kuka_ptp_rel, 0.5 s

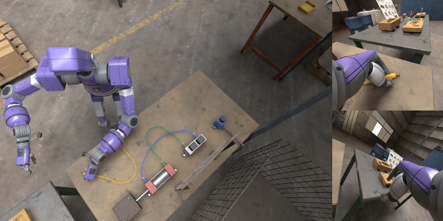R joints 30 67 -12 118 33 -49 42, 531 -339 184, 41 0 -91, 91 0 41, 29, tips 15 17 124, 15 77 125, 6 44 74, -10 41 66. L joints 60 9 -50 74 32 -52 45, 572 -81 15, -7 -44 -89, -99 15 0, 7, tips 15 -30 125, 16 -60 126, 6 -44 74, -10 -40 66. Torso joints 480. Base. Camera 731 348 1404, -39 9 -92, 7 100 6

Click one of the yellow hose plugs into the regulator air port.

R: GRIP(28.8)
L: PTP_REL {A1 -0.01, A2 0.02, A3 0.00, A4 0.05, A5 -0.01, A6 -0.02, A7 0.02}
L: GRIP(0.0)
L: SET_thumb({thumb_x 3.7, thumb_y -29.0, thumb_z -13.4})
L: SET_index({index_x 5.9, index_y 28.0, index_z -15.5})
L: SET_middle({middle_x 0.1, middle_y -0.6, middle_z -2.7})
L: SET_ring({ring_x -0.8, ring_y 0.0, ring_z -2.6})
